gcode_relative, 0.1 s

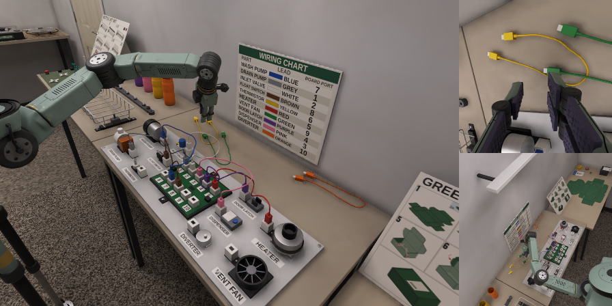R 834 -95 979, 21 41 -89, -19 -88 -44, 30. Base. Camera 261 -860 1450, 56 60 -57, 74 -67 3

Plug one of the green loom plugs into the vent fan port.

G91 G1 X1.9 Y0.1 Z-16.9 A1.2 B3.1 C-1.4 S30.2
